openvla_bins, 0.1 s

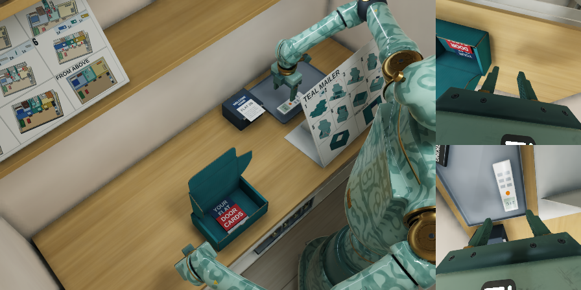R 251 -200 1639, 6 56 82, 66 60 -46, 72. L -74 328 1284, -15 12 98, -80 57 -19, 40. Base. Camera 1365, -5 -56 -83

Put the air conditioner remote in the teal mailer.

139 130 144 128 128 128 167 128 128 128 128 128 128 93 128 128 128
